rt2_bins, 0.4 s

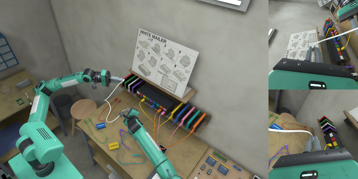R 626 50 292, 49 80 -35, 65 -7 75, 8. L 647 124 498, 57 -82 -9, 8 16 -98, 11. Base. Camera 72 -541 1256, 52 50 -69, 69 -73 -1

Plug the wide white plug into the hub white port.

0 146 146 121 125 74 135 255 142 157 59 116 134 121 255 128 128 128
